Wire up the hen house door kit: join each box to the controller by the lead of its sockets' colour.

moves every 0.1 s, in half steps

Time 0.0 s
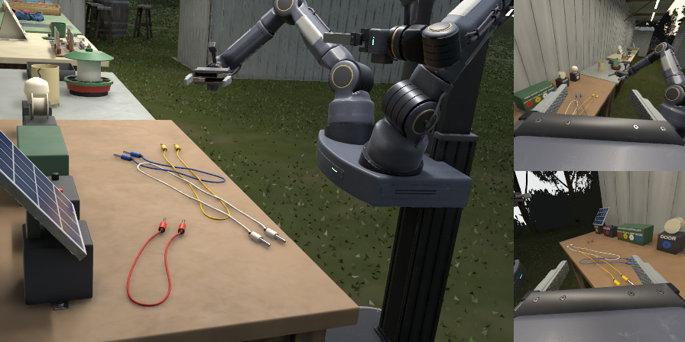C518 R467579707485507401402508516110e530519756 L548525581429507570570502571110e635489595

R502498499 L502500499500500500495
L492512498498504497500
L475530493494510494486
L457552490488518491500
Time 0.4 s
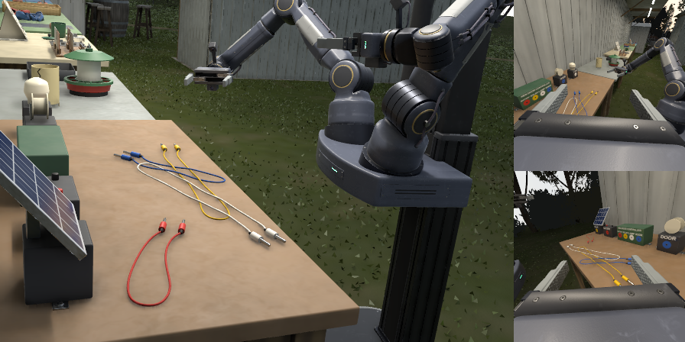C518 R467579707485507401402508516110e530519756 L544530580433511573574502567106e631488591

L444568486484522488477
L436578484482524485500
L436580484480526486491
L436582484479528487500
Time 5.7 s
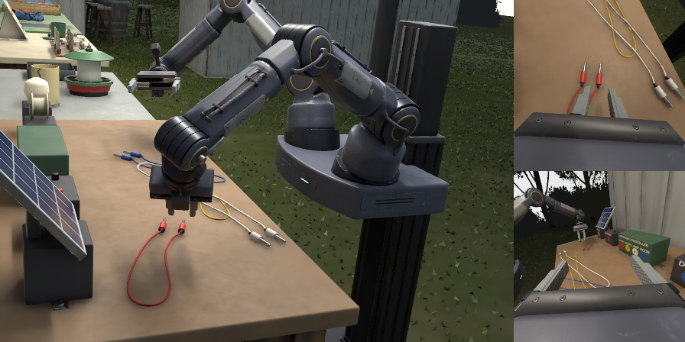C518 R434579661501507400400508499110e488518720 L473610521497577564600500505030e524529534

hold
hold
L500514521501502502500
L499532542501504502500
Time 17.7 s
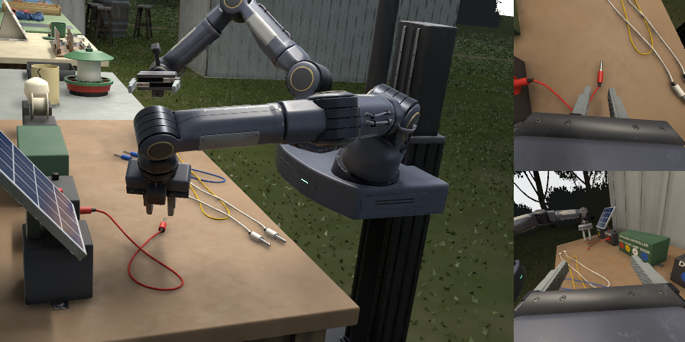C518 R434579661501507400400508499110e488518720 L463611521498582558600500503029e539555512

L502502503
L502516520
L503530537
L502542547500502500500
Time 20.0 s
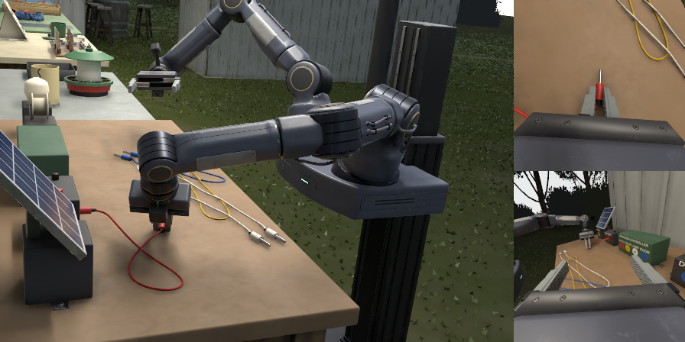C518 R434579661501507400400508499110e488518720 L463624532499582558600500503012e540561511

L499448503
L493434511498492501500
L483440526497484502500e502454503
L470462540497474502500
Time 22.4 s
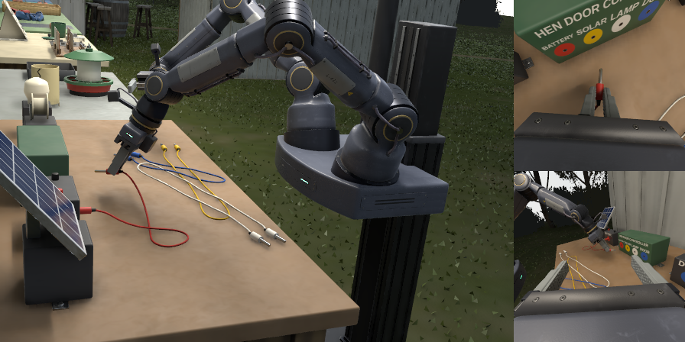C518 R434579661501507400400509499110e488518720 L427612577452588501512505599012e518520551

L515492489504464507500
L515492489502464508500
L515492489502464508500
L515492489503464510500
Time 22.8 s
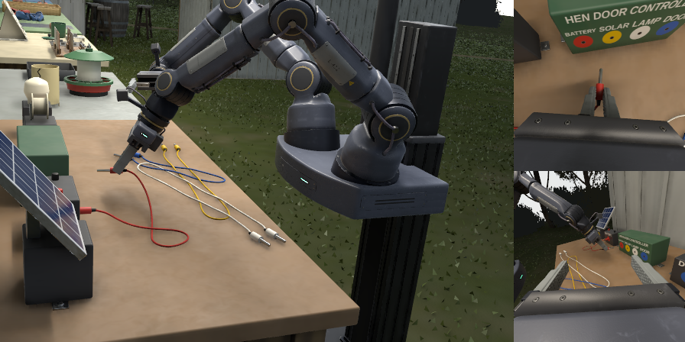C518 R434579662501507400400508499110e488518720 L430611575448585490485503599012e519513561

L511496487502464508500
L495502482502468508500
L475512477499474507500
L467520478500486504500
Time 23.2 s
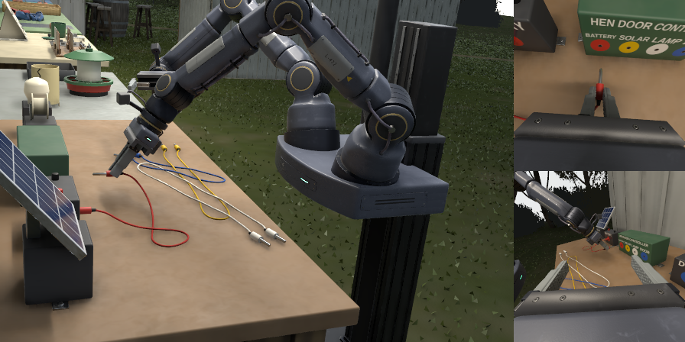C518 R434579662501507400400508499110e488518720 L427612571447582479464501593012e517512569

L467520482
L482510489501498502500
L495502496
hold
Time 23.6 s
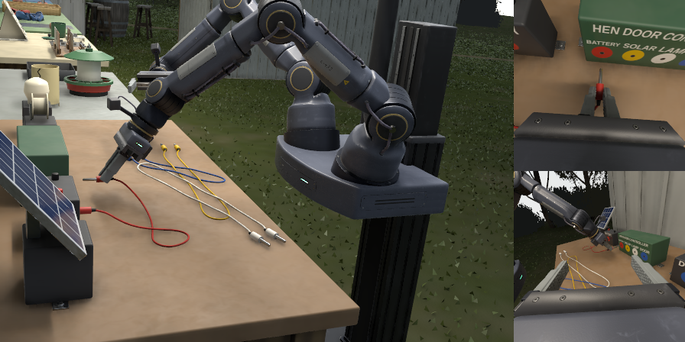C518 R434579661501507400400508499110e488518720 L423615570447582479463500593012e514517569

hold
L484498493
L468498484
L465498483
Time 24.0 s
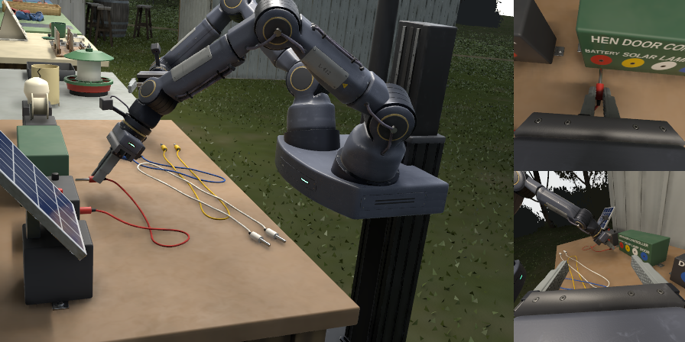C518 R434579662501507400400509499110e488518720 L418615567447582479463500593012e512520567

L474498487
L478498490
L476496491
L472496488
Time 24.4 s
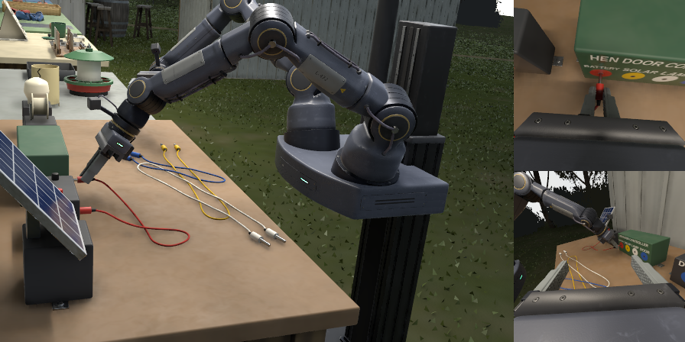C518 R434579661501507400400508499110e488518720 L413615565447582479463500593012e510524565

L469496486499500503500
L466496485
L466496485499502505500
L475496489
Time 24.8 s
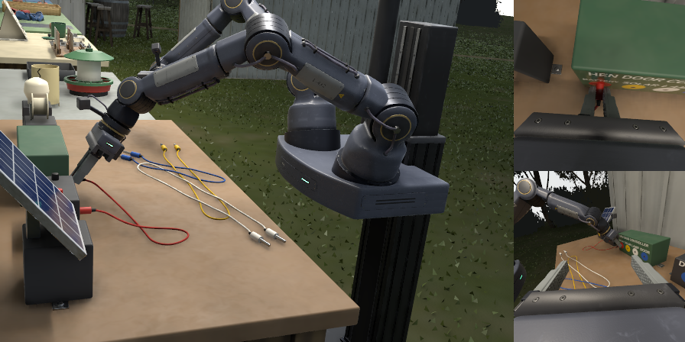C518 R434579662501507400400508499110e488518720 L409615564448582479463501593012e508530563

hold
hold
hold
L493496495500500504500
L502498499
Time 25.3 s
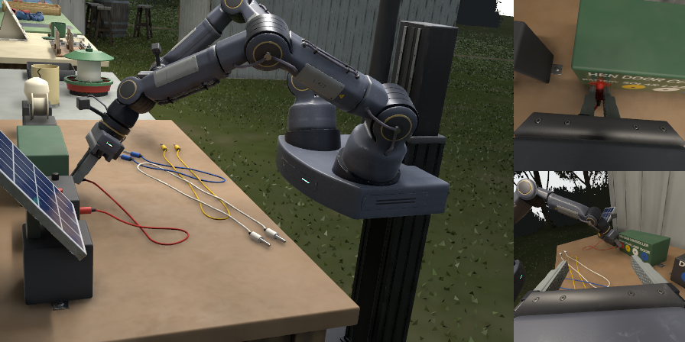C518 R434579662501507400400508499110e488519720 L409615564448583479463500593012e508530563

L504498500499500503500
hold
hold
L502498499500500500518
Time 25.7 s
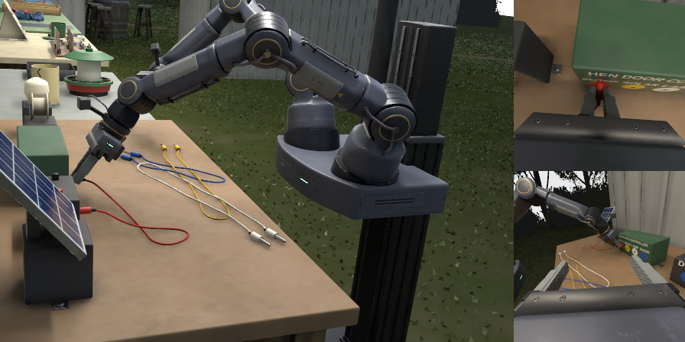C518 R434579661501507400400509499110e488518720 L409615564447582478463500593012e508529563

hold
hold
L503498501501502502500
hold
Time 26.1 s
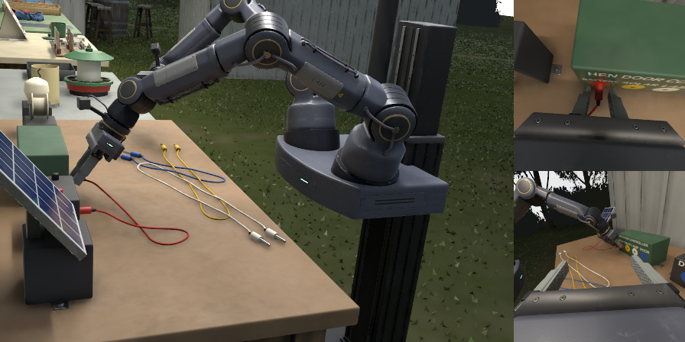C518 R434579662501507400400509499110e488518720 L409615564447582479463500593030e508529563

L503498498
L506496499
L522486506
L543470515
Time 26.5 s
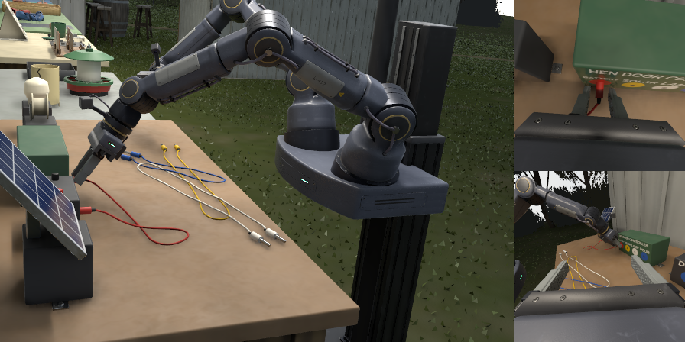C518 R434579661501507400400509499110e488518720 L410614564447582479464500593030e509527563

L559452519500496500500
L571442519500492500500
L571460503498482501500e540436530
L566484486499470503500
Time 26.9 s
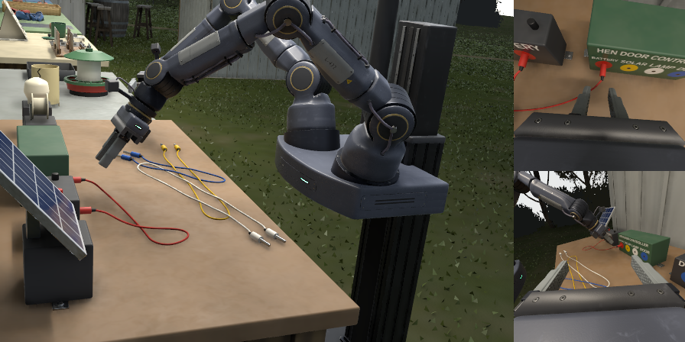C518 R434579662501507400400508499110e488518720 L424604568448581475457500590030e518512567

L558500476499464503500
L559504474498462501500
L557504475497462502500
L557504475497462502500
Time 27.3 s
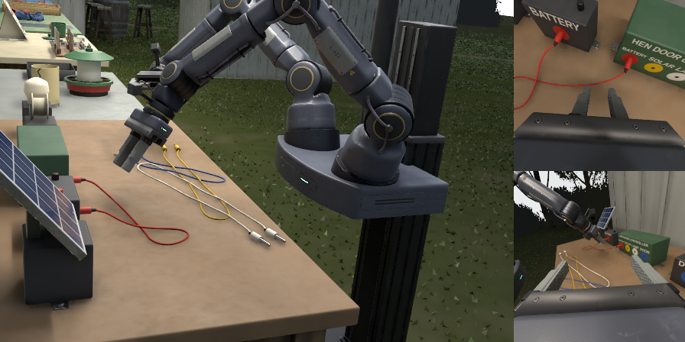C518 R434579661501507400400508499110e488518720 L436605563455580461435500576030e521506575

L557504475497462502500
L557504475497464502500
L559504474497464502500
L558504476498464501500
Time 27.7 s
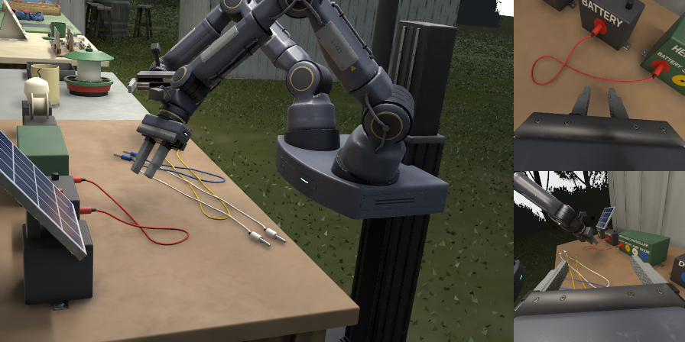C518 R434579662501507400400508499110e488518720 L448606557466578448416500555030e523504580

L558504476498464501500
L558504476497464502500
L558504476497462502500
L559504478496462500500
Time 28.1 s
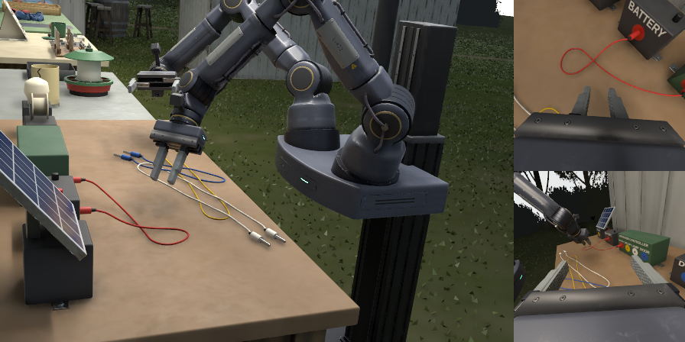C518 R434579662501507400400508499110e488518720 L460607553480577439405500531030e524503582

L561504477497462499500
L559504478497464499500
L559504478497464499500
L561504477496462500500
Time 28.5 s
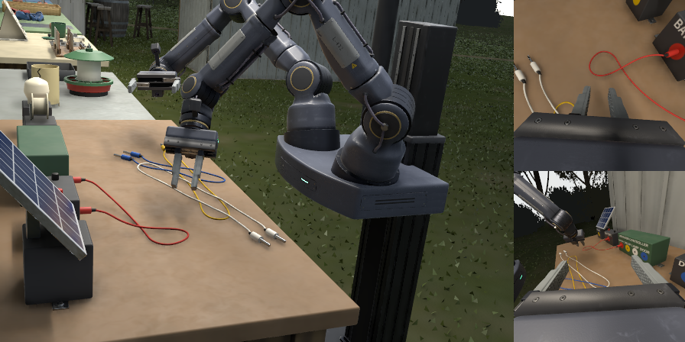C518 R434579661501507400400508499110e488518720 L472608548498575434400500503030e524503583

L559504478496464500500e497502506
L560504480497464499500
L561504482497464499500
L560504480497464499500
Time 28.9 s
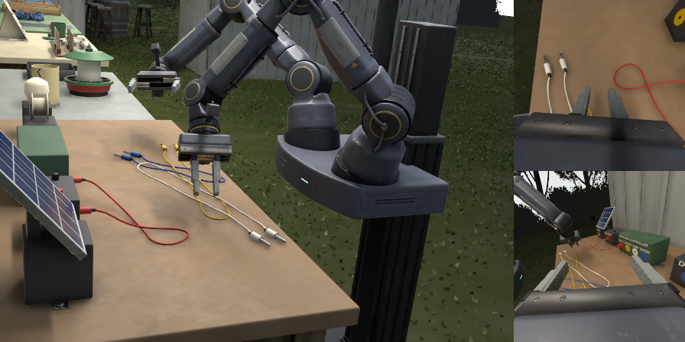C518 R434579662501507400400508499110e488518720 L485609544516574434403500476030e523504583

L560504480496464498500
L560504480496462498500
L559504482497462499500
L556504484497466499500
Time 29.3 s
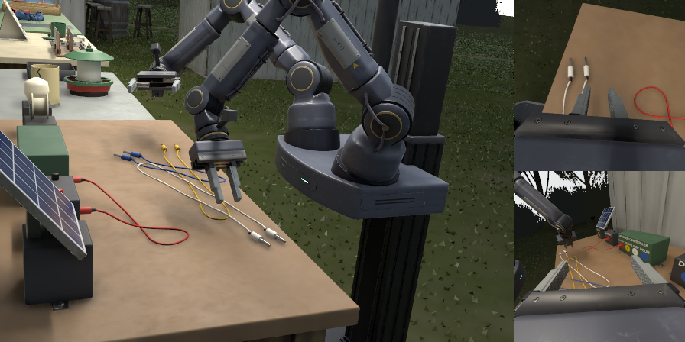C518 R434579661501507400400509499110e488518720 L497610540534572439413500451030e523504581

L543502487499474498500
L529502490499482498500
L516500496
L508500498
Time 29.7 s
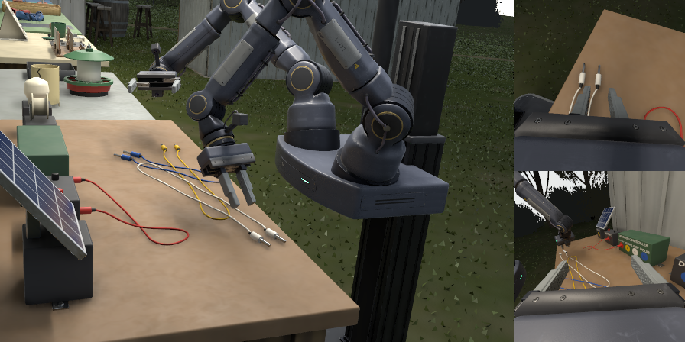C518 R434579661501507400400508499110e488518720 L504611538543571444421500439030e522505578

L503500498500500500500
L502500499
L503500498
L512508489
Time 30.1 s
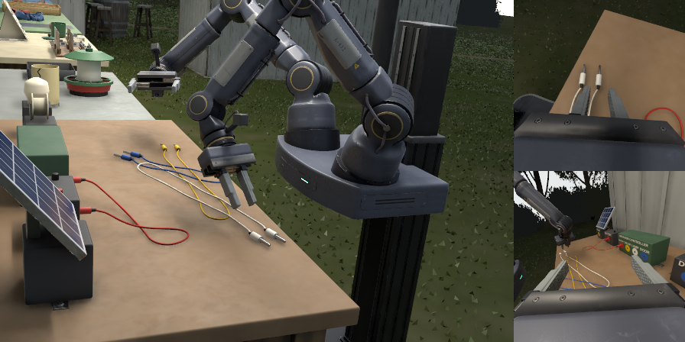C518 R434579662501507400400508499110e488518720 L504611538543571444421500439030e522505578

L521520476
L530530464
L532534463
L525536472
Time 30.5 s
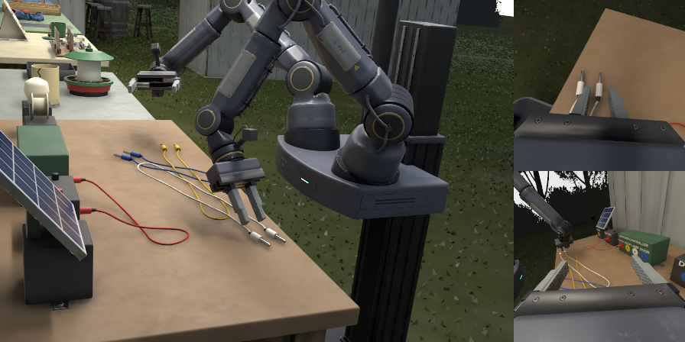C518 R434579661501507400400508499110e488518720 L510618531543570444421500439030e521507576

L517534481
L510530490
L506524494
L503512498
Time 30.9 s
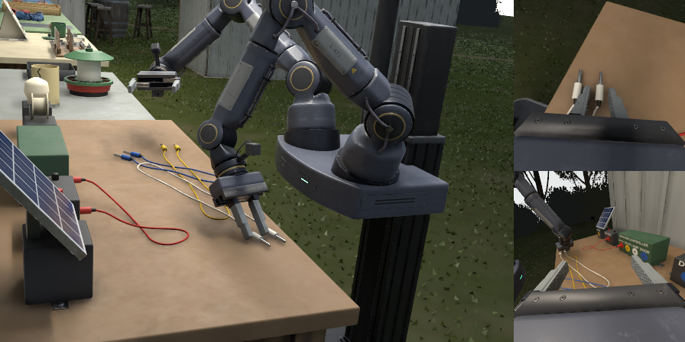C518 R434579662501507400400508499110e488518720 L511624529544570444421500439030e517511575

L503504498
hold
L502500499501500502469
L502500499
L502500499500500500500
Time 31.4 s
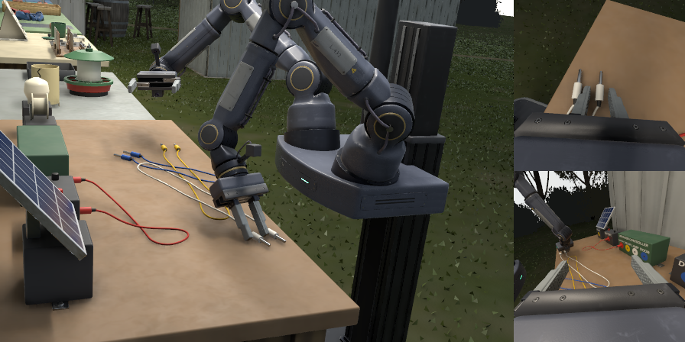C518 R434579662501507400400508499110e488518720 L511624529543571444421500439030e517511574

hold
hold
hold
hold
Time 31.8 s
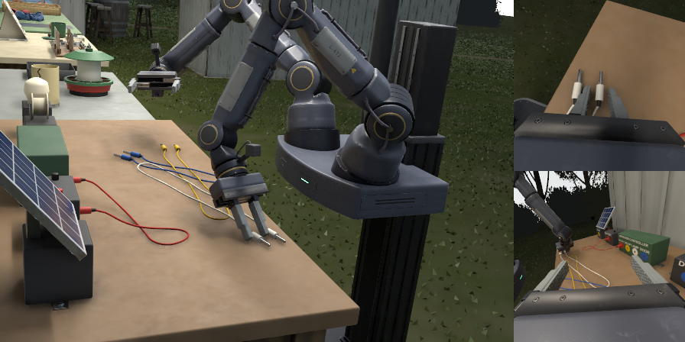C518 R434579662501507400400508499110e488518720 L511624529543571444421500439029e517511575

hold
hold
hold
hold
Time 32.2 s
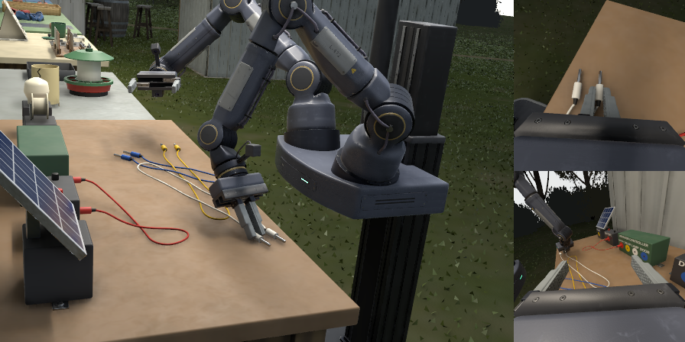C518 R434579662501507400400508499110e488518720 L511624529543571444421500439012e517511575

hold
L502474499
L500448500
L487434510500508500500
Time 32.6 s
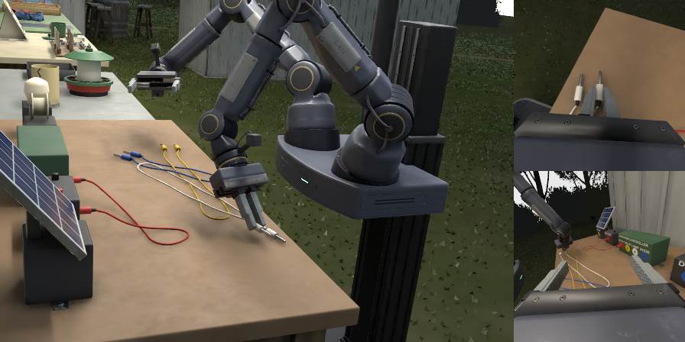C518 R434579661501507400400508499110e488518720 L511617529543571444421500439012e520507574

L472438520500518500500
L455458535500528500500
L445486541500534500500
L436498546500538500500
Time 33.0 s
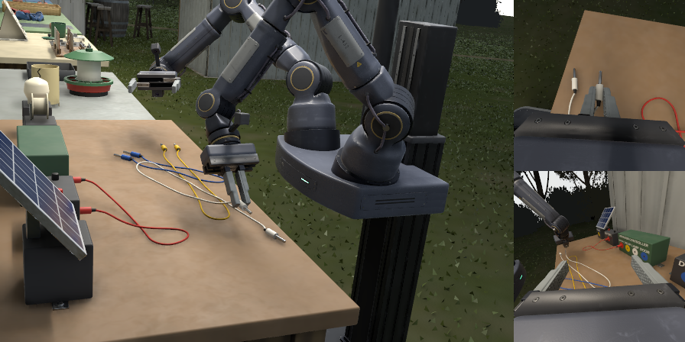C518 R434579662501507400400508499110e488518720 L500610537530571436409500458012e525502579

L436500546500538500500
L439500546500538500500e493504541
L437500547500538500500
L437498547501538502500
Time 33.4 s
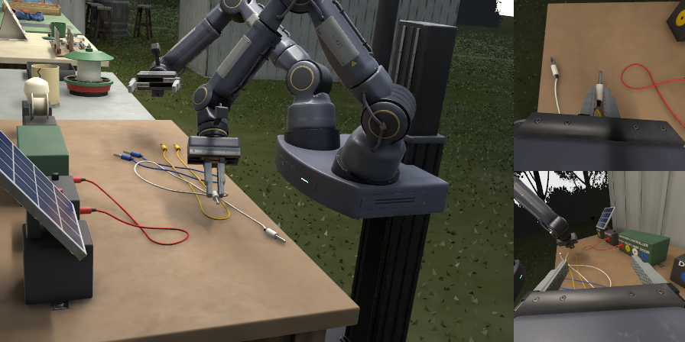C518 R434579662501507400400508499110e488518720 L486610547511571430401501485012e524503587

L440498548501538502500
L438498549501538502500
L438498549500538500500
L438500549500538500500
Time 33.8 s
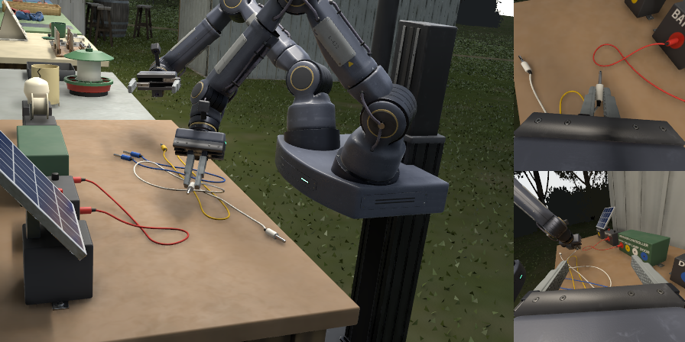C518 R434579662501507400400509499110e488518720 L472610558491571430401501513012e523504592

L436498550501538502500
L438498549501538502500
L441498550500538500500
L439498551501538502500
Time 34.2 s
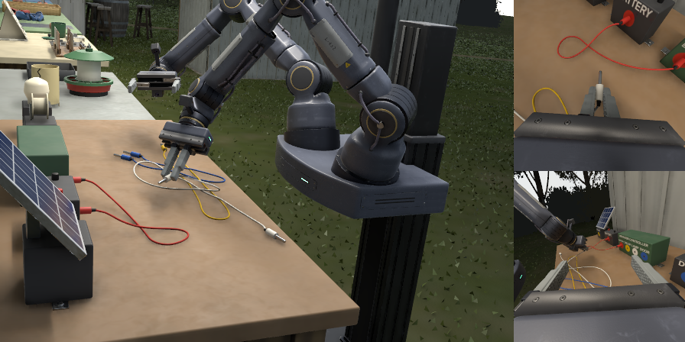C518 R434579662501507400400508499110e488518720 L458610569472571435409501541012e522506596

L439498551501536502500
L439498551500536500500
L438498553500538500500
L442498551501538502500
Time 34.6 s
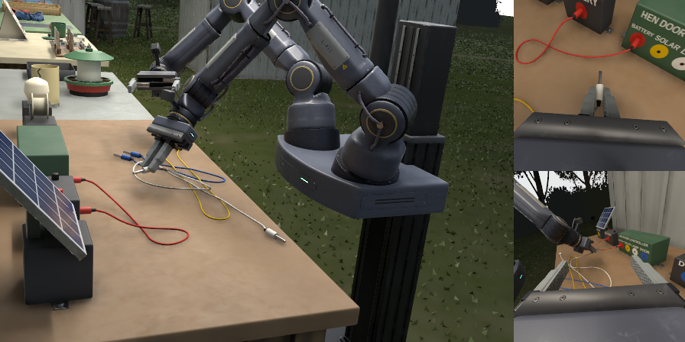C518 R434579662501507400400508499110e488518720 L444609580455571446423501564012e520508597

L440498552501538502500
L440498552501538502500
L439498555501538502500e487518505
L441498554500538500500
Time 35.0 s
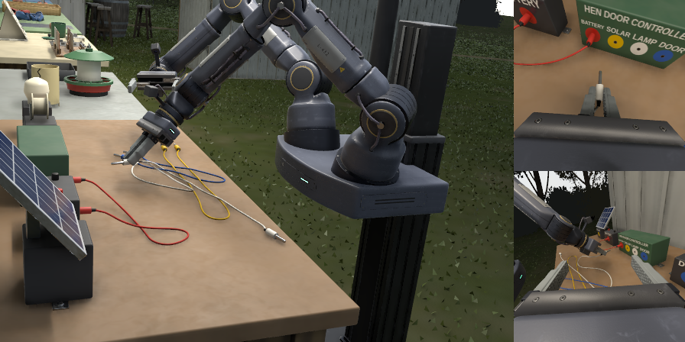C518 R434579662501507400400508499110e488518720 L431610592442571460444500583012e518511598

L439498551500538500500
L433508536501532502500
L432518518501522502500
L442522503501512502500
